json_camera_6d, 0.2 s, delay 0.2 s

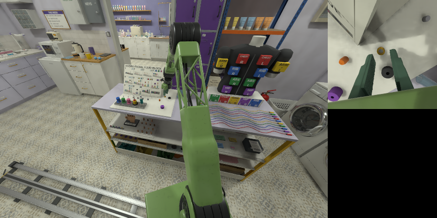R 16 -150 1124, -11 70 71, 61 -51 60, 30. Base. Head -16 40. Camera 1495, 0 -77 -64
{"arm": {"position": [0.016, -0.150, 1.124], "rotation": [-0.783, -0.499, 0.371, 0.612, -0.511, 0.603], "gripper": 0.030}, "base": [0.000, 0.000, 0.000], "head": [-0.273, 0.697]}

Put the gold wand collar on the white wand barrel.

{"arm": {"position": [0.016, -0.148, 1.126], "rotation": [-0.782, -0.499, 0.372, 0.613, -0.511, 0.603], "gripper": 0.030}, "base": [0.000, 0.000, 0.000], "head": [-0.274, 0.697]}
